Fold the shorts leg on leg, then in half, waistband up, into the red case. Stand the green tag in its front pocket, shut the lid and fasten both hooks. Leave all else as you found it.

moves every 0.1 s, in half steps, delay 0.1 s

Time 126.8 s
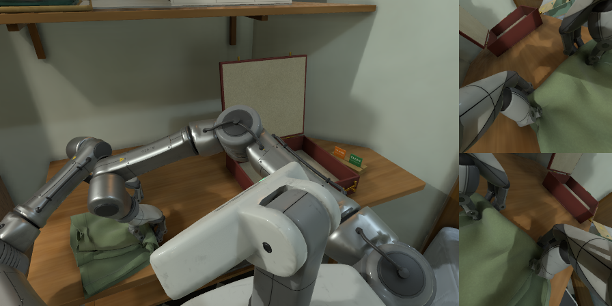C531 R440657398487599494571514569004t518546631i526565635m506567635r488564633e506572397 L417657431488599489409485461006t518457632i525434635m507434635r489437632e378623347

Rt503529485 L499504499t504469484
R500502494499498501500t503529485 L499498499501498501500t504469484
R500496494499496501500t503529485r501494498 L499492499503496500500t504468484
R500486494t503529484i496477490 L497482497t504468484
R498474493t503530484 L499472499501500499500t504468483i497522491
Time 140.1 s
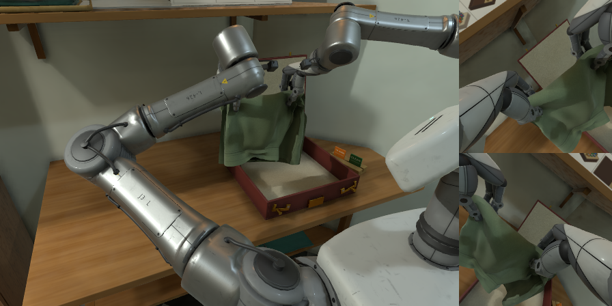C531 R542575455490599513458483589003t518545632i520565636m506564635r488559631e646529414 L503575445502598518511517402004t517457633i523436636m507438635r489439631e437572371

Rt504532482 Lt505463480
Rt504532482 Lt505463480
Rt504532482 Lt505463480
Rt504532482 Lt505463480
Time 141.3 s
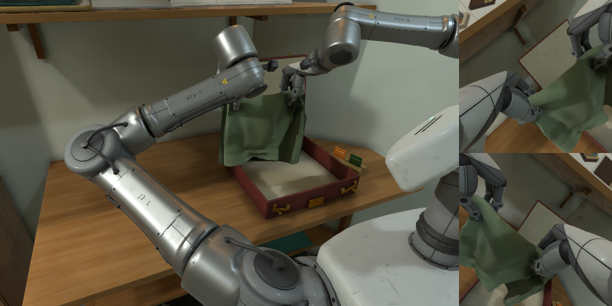C531 R542575455490599513458483589003t518545632i520565636m506564635r488559631e646529414 L503574445502598518511517402004t517457633i523436636m507438635r489439631e437572371

Rt504532482 Lt505463480
Rt504532482 Lt505463480
Rt504532482 Lt505463480
Rt504532482 Lt505463480
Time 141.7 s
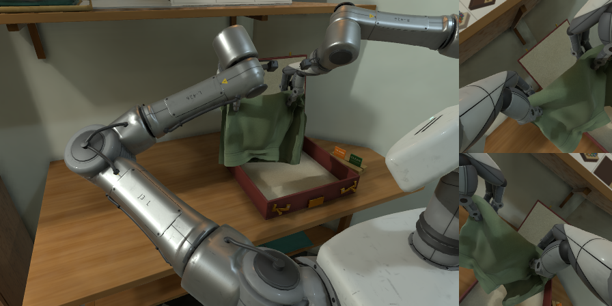C531 R542575455490599513458483589003t518545632i520565636m506564635r488559631e646529414 L503574445502598518511517402004t517457633i523436636m507438635r489439631e437572371

Rt504532482 Lt505463480
Rt504532482 Lt505463480
Rt504532482 Lt505463480
Rt504532482 Lt505463480
Rt504532482 Lt505463480
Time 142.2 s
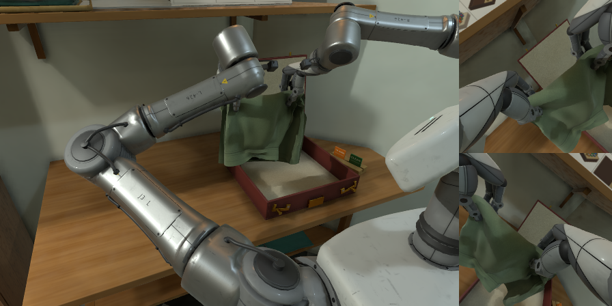C531 R542575455490599513458483589003t518545632i520565636m506564635r488559631e646529414 L503574445502598518511517402004t517457633i523436636m507438635r489439631e437572371

Rt504532482 Lt505463480
Rt504532482 Lt505463480
Rt504532482 Lt505463480
Rt504532482 Lt505463480
Rt504532482 Lt505463480
Rt504532482 Lt505463480
Rt504532482 Lt505463480
Rt504532482 Lt505463480
R508498499t504532482 L508498499500502500500t505463480
R514498502500502503500t504532482 L516498500500504500500t505463480
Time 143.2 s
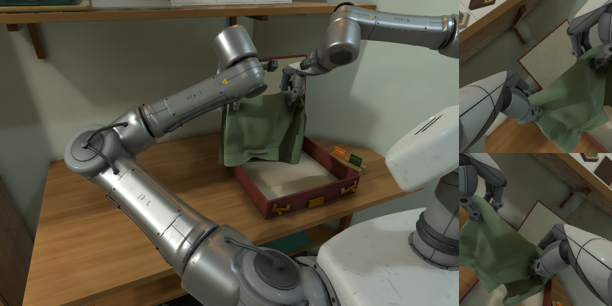C531 R542575455490599513458483589003t518545632i520565636m506564635r488559631e646529414 L503575445502598518511517402004t517457633i523436636m507438635r489439631e437572371

R523498504t504532482 L523498501t505463480
R530498508500500500500t504532482 L529498504500498500500t505463480
R536498511500496500500t504532482 L536498505t505463480
R540500512t504532482 L543500506500496500500t505463480
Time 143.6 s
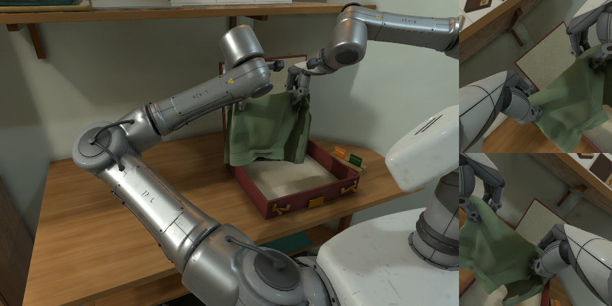C531 R547575457489598513458483589003t518545632i520565636m506564635r488559631e650531413 L508575446503598518510517402004t517457633i523436636m507438635r489439631e440572374

R542500510500496500500t504532482 L544502504500494500500t505463480
R540502509499496499500t504532482 L543502503500496500500t505463480
R539504508499496499500t504532482 L541502502500496500500t505463480
R539504508499496499500t504532482 L540504503497496500500t505463480
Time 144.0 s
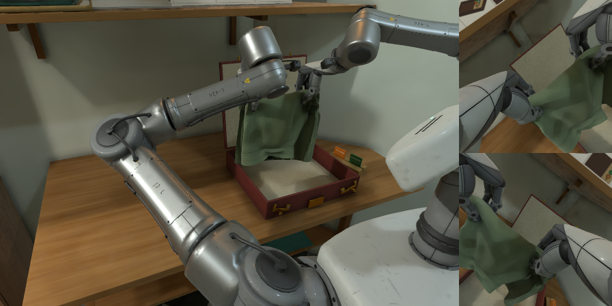C531 R555576460489599513456484588003t518545632i520565636m506564635r488559631e658534413 L517575448502598517513517402004t517457633i523436636m507438635r489439631e446570380

R537504509499496499500t504532482 L538504502497496500500t505463480
R536504508497496500500t504532482 L537504501t505463480e521486513
R533506505497496500500t504532482 L536506502500496500500t505463480e516472503
R531506504t504532482 L534504501499496499500t505463480e516480506
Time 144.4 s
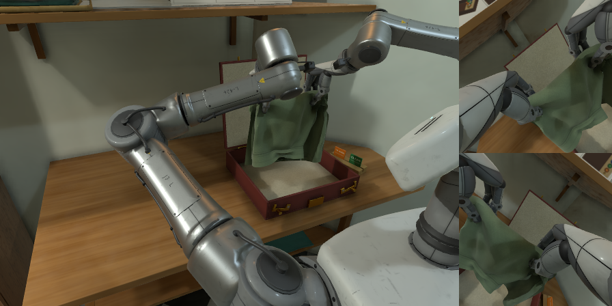C531 R563577462489599511453485587003t518545632i520565636m506564635r488559631e665538412 L524577449502599516516515402004t517457634i523436636m507438635r489439631e452568384

R531506504499498499500t504532482 L533506499499496499500t505463480e519496514
R530510505499496499500t504532482 L533510499t505463480
R531516504499496499500t504532482 L531514498497498500500t505463480
R531520501497496497500t504532482 L534518495496496499500t505463480
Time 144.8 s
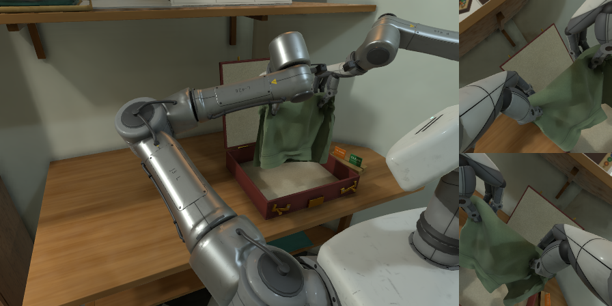C531 R569579463489599509450487586003t518545632i520565636m506564635r488559631e670541410 L531579449502599515518514403004t517457634i523436636m507438635r489439631e456564386

R531524498496496499500t504532482 L532524494496496499500t505463480e518496510
R528530495496498499500t504532482e515514498 L531530492496498499500t505463480e511486502
R522534496497498497500t504532482e508510499 L524532491496498499500t505463480e507496504
R515532495497498497500t504532482 L518534492497498500500t505463480
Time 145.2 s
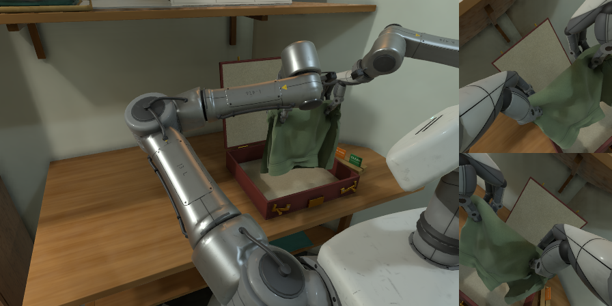C531 R575586463491599506448490585003t518545632i520564636m506564635r488559631e675544409 L538586448502599511520510403004t517458634i523436636m507438635r489439631e460563389

R511536496t504532482 L510536495497498500500t505463480
R505536497496500499500t504532482 L505534497t505463480
R503532497t504532482 L503532497497500500500t505463480
R503528497t504532482 L503528497t505463480
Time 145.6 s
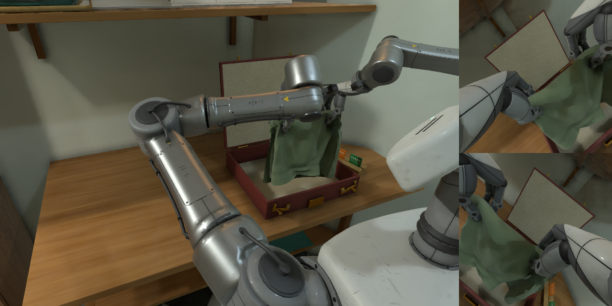C531 R576594462492600504447493585003t518545632i520564636m506564635r488559631e677546409 L539594447502600509521508403004t517458634i523436636m507438635r489439631e461566390

R503520497t504532482 L503520497499500499500t505463480
R503516497t504532482 L503516497t505463480
Rt504532482 L501508499t505463480
Rt504532482 Lt505463480
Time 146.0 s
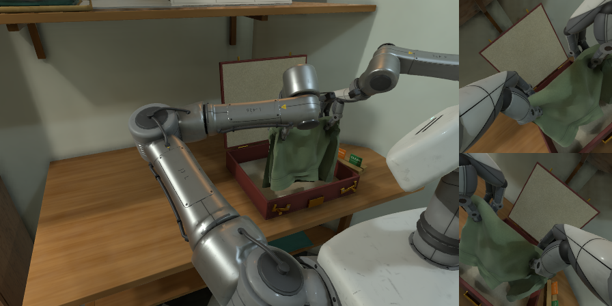C531 R576599462492600504448493585003t518545632i520564636m506564635r488559631e677548410 L539599447503600508521507403004t517458634i523436636m507438635r489439631e460569391

R504498498t504532482 Lt505463480
Rt504532482 Lt505463480
Rt504532482 Lt505463480
Rt504532482 Lt505463480
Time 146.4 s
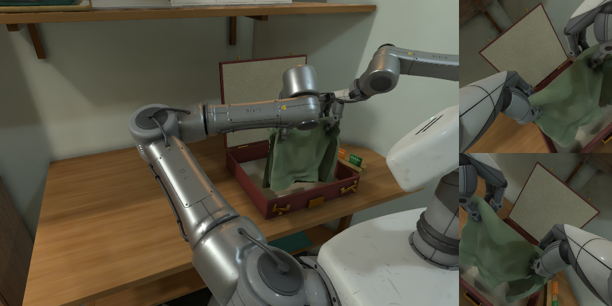C531 R576599462492600504447493585003t518545632i520564636m506564635r488559631e677548410 L539599447503600508521507403004t517458634i523436636m507438635r489439631e460569391

Rt504532482 Lt505463480
Rt504532482 L504498496t505463480
Rt504532482 Lt505463480
Rt504532482 L504498498t505463480
Rt504532482 Lt505463480
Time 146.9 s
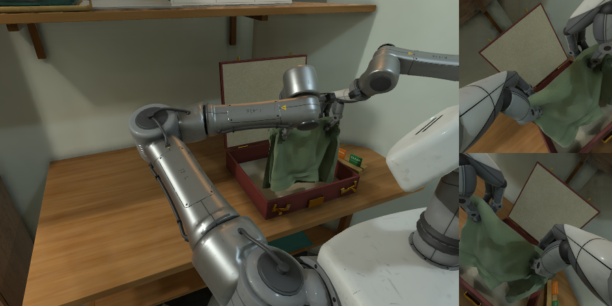C531 R576599462492600504448493585003t518545632i520564636m506564635r488559631e677548410 L539599447503600508521507403004t517458634i523436636m507438635r489439631e460569391

Rt504532482 Lt505463480
Rt504532482 Lt505463480
Rt504532482 Lt505463480
Rt504532482 Lt505463480
Rt504532482 Lt505463480
Rt504532482 Lt505463480
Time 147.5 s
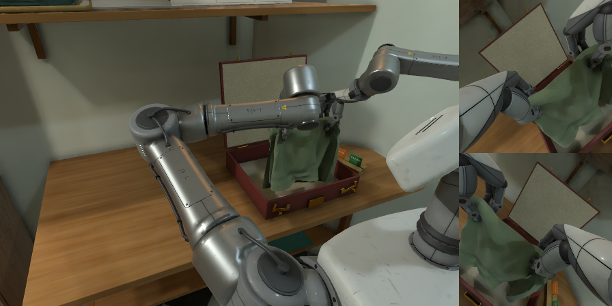C531 R576599462492600504448493585003t518545632i520564636m506564635r488559631e677548410 L539599447503600508521507403004t517458634i523436636m507438635r489439631e460569391

Rt504532482 Lt505463480
Rt504532482 Lt505463480
Rt504532482 Lt505463480
R501500499499498499500t504532482 L503502497499498501500t505463480
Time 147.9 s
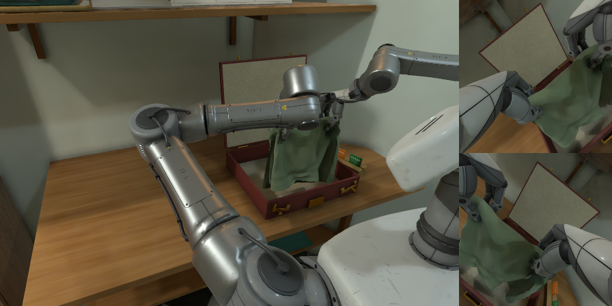C531 R576599462492600504448493585003t518545632i520564636m506564635r488559631e677548410 L539599447503600508521507403004t517458634i523436636m507438635r489439631e460569391

R501502499497496497500t504532482 L503504497497498500500t505463480
R504504498497498497500t504532482 L503504497497498500500t505463480
R503506497497498497500t504532482 L501506496496498499500t505463480
R504508496496498496500t504532482 L502506494494498500500t505463480
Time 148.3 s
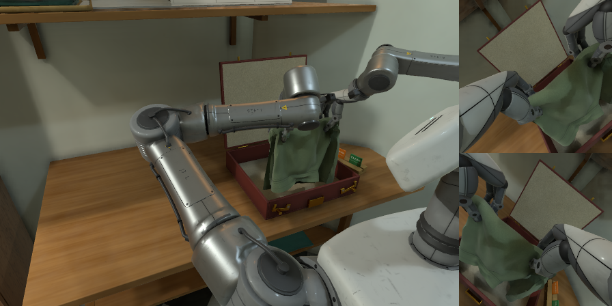C531 R576600462494600502446495584003t518545632i520564636m506564635r488559631e676548411 L539600447503600506522505403004t517458634i523437636m507438635r489439631e461570391

R504508496496498496500t504532482 L504506493493498499500t505463480
R504506496494496498500t504532482 L505506491493498499500t505463480
R504504493494496498500t504532482 L505504488493496499500t505462480
R505504491494494495500t504533482 L508502485493494499500t505462480
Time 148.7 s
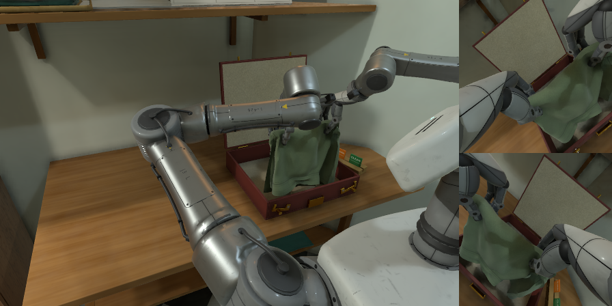C531 R577602461496600497444500583003t518545632i520564636m506564635r488559631e676549412 L540602445504600501524500403004t517458634i523437636m507438635r489439631e461570392

R506502490494492495500t504533482 L509500481494494498500t505462480e504494501
R505500488494492498500t504533482 L510502480494492498500t505462480m499513494e504486498
R506502490496494496500t504533482 L509502481494492500500t505462479e503482497
R507504493497496497500t504533482 L508502485494496500500t505462479e501482496
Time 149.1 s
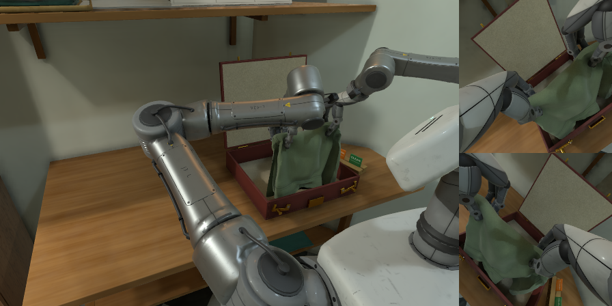C531 R578603459501600493439506579003t518545632i520564636m506564635r488559631e675550413 L541603441506600496529494405004t517458634i523437636m507438635r489439631e462567391

R504504496499498499500t504533482 L505502491497498500500t505462479e498488496
R503506500t504533482 L503504497t505462479e499500499
R501508501t504533482 L501508501t505462479e499508501
R500510503t504533482 L500510503t505462479
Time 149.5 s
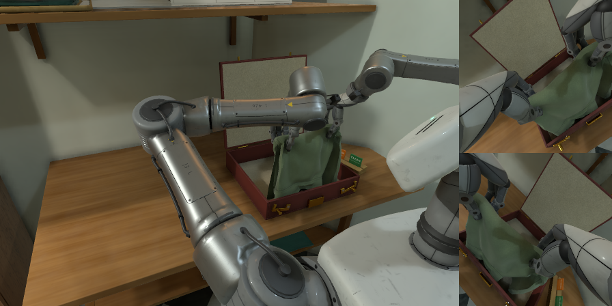C531 R578604459501600492439507579003t518545632i520564636m506564635r488559631e675550413 L542604440506600495530493405004t517458634i523437636m507438635r489439631e462565391

R502510504t504533482 L500510503t505462479
R500510506t504533482 L499510504t505462479
R499510507t504533482 L499510507500500500500t505462479
R498508511t504533482 L497508513t505462479
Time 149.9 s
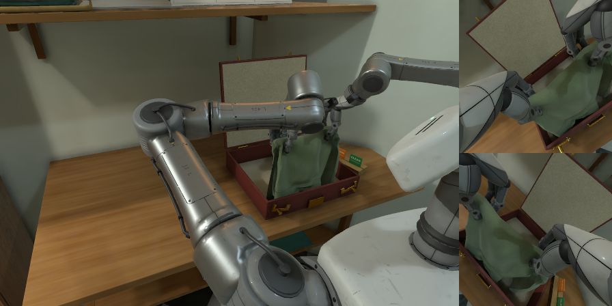C531 R577607460501600492439507579003t518545632i520564636m506564635r488559631e675551414 L541607441506600495530493405004t517458634i523437636m507438635r489439631e462567391

R497508513500502500500t504533482e484500512 L494508516500502500500t505462479
R495510514500504500500t504533482e481498513 L493508520500504500500t505462479
R497510516500504500500t504533482 L493508520t505462479
R497510516t504533482 L493510520500502500500t505462479
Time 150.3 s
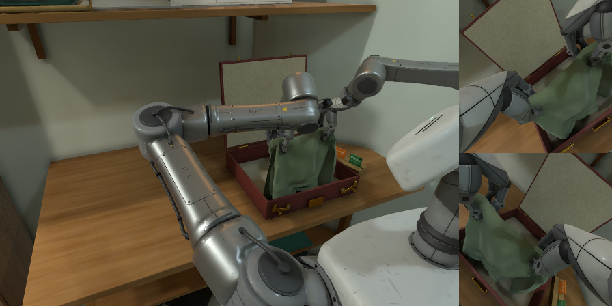C531 R575609463501600491440508580003t518545632i520564636m506564635r488559631e672551416 L539609446506600494528493404004t517458634i523437636m507438635r489440631e461569391

R497512516500502500500t504533482 L494512519t505462479
R497514513500504500500t504533482 L494514516500502500500t505462479
R498516511t504533482 L495516514500504500500t505462479
R499520510500502500500t504533482 L495518514t505462479
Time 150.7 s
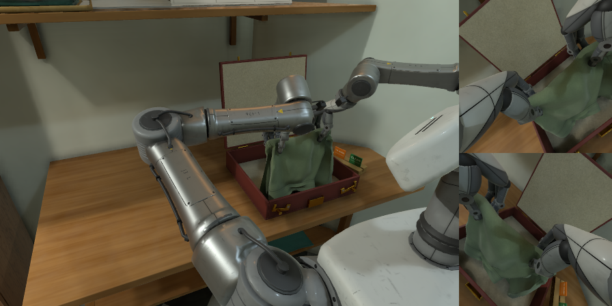C531 R574612467501600491442508581003t518545632i520564636m506564635r488559631e670552418 L538612450506600493526492404004t517458634i523437636m507438635r489440631e461572392

R499522510499502499500t504533482 L497522513500502500500t505462479
R498524511499504499500t504533482 L497524513499502499500t505462479
R498524511t504533482 L495524514497502500500t505462479
R496524510499502499500t504533482 L494524513497502500500t505462479
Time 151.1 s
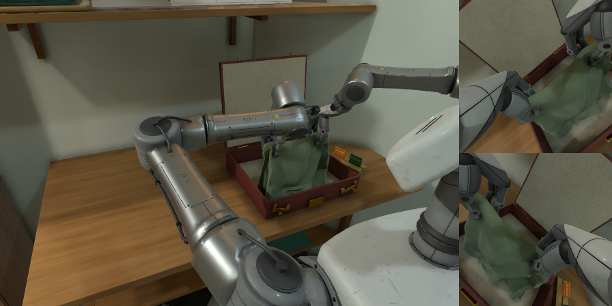C531 R573618470502599490444509582003t518545632i520564636m506564635r488559631e667555421 L536618454506599492524491403004t517458634i523437636m507438635r489440631e460576392

R498524511499502499500t504533482 L497524513t505462479
R497524513t504533482 L495522514499502499500t505462479i498525489e500532506
R497522516499502499500t504533482 L494522516t505462479
R495522514t504533482 L494522516500502500500t505462479
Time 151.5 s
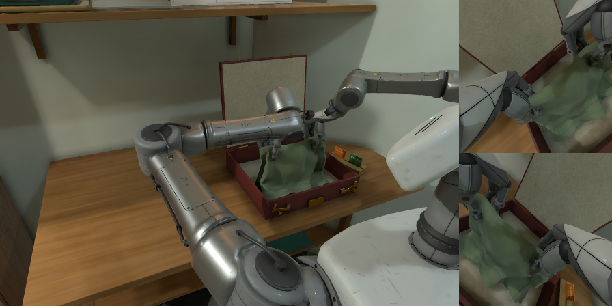C531 R572623473502599489445511583003t518545632i520564636m506564635r488559631e665557423 L535623457507599490522489403004t517458634i522437636m507438635r489440631e460580393

R495522514t504533482 L493522517t505462479
R497522516500502500500t504533482 L494520519499500501500t505462479
R497522519499502499500t504533482 L494522519497500500500t505462479
R496522520t504533482 L491522519t505462479
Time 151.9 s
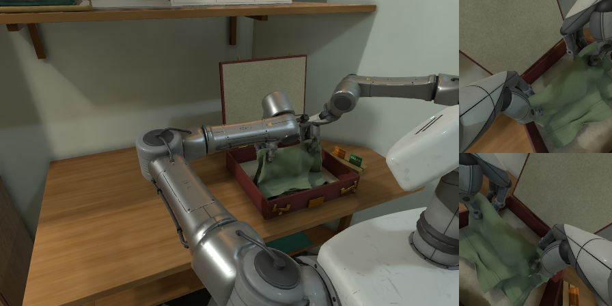C531 R570628477503599487446512583003t518545632i520564636m506564635r488559631e662559426 L533628462506599489521488403004t517458634i521437636m507439635r489440630e460584394

R494522519t504533482 L491522519500502500500t505462479
R494522519500500500500t504533482 L493520520500502500500t505462479
R496520520500502500500t504533482 L493520520t505462479
R495518517t504533482e474512514 L495518517t505462479
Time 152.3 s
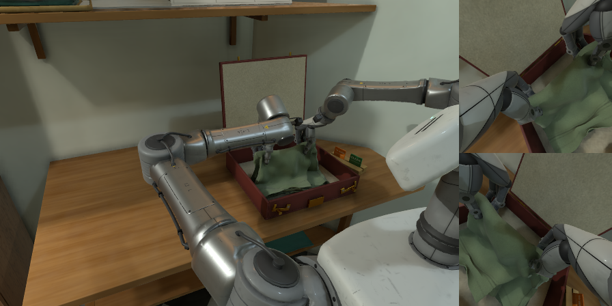C531 R568633482503599486446513583003t518545632i520564636m506564635r488559631e658563428 L531633466507599488520487403004t517458634i521437636m507439635r489440630e460587394

R497516513499500499500t504533482 L495514514500500500500t505462479
R498510509t504533482 L495508509t505462479
R500506506t504533482 L498506506t505462479
Rt504533482 Lt505462479
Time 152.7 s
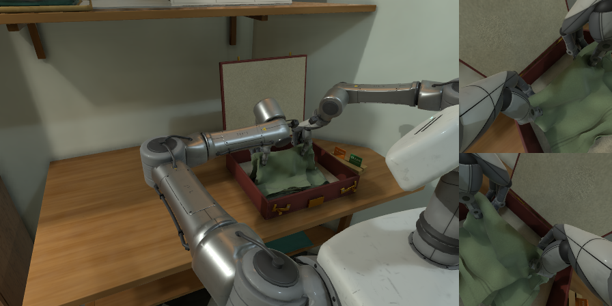C531 R567637485504599485446515583003t518545632i520564636m506564635r488559631e655564430 L530636470507599488520487403004t517458634i521437636m507439635r489440630e461590395

R503498500t504533482 Lt505462479
Rt504533482 Lt505462479
Rt504533482 Lt505462479
R503500500t504533482 L501498499497500500500t505462479
R501502501500502500500t504533482 L500500503t505462479
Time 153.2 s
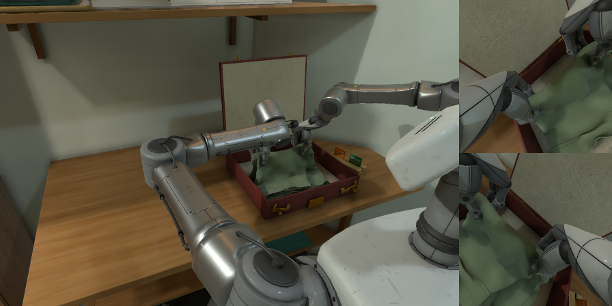C531 R567637485504599486446514583003t518545632i520564636m506564635r488559631e654565431 L530637470507599488520487403004t517458634i521437636m507439635r489440630e461590395

R500504506t504533482 L499502507t505462479
R499506510t504533482 L496506510t505462479
R497510513t504533482 L495510512497498500500t505462479
R494514519t504533482 L494514516t505462479
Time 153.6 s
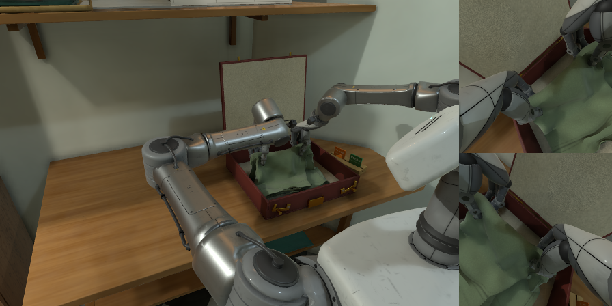C531 R566638487504599485447514584003t518545632i520564636m506564635r488559631e653566431 L529638472507599486520485403004t517458634i521437636m507439635r489440630e462591395

R494516522499500499500t504533482 L493514520t505462479
R494516522t504533482 L493516520500500500500t505462479
R493516520t504533482 L491516519t505462479
R494516519t504533482 L491516519t505462479
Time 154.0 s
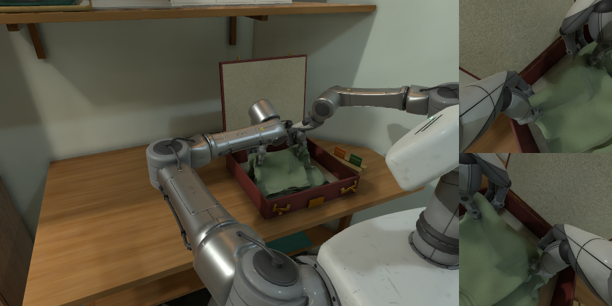C531 R564642492505599484447516583003t518545632i520564636m506564635r488559631e649569434 L527641477508599485520484403004t517458634i521437636m507439635r489440630e464593396

R494516519t504533482 L493516520t505462479
R496516520t504533482 L494518519t505462479
R496518520t504533482 L493518517t505462479
R494518519503500500500t504533482 L491518519t505462479
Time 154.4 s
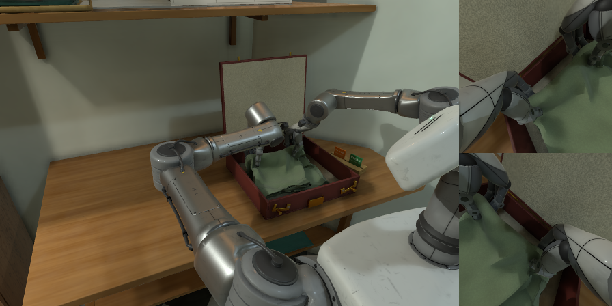C531 R562646497504599484447516583003t518545632i520564636m506564635r488559631e644574436 L525646482507599485520484403004t517458634i521437636m507439635r489440630e466596397

R495518517t504533482 L494516519t505462479
R497516516t504533482 L495514514t505462479e513510506
R498512511501500501500t504533482 L495512512504498501500t505462479e509508505
R499508507t504533482 L496508507t505462479e504506501
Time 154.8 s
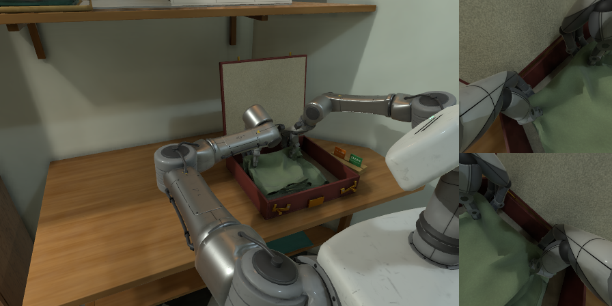C531 R561649501504599485447515584003t518545632i520564636m506564635r488559631e642576437 L523649485507599485520484403004t517458634i521437636m507439635r489440630e467597398

R500506506t504533482 L497506503t505462479
Rt504533482 L499502501t505462479
Rt504533482 Lt505462479
Rt504533482 Lt505462479
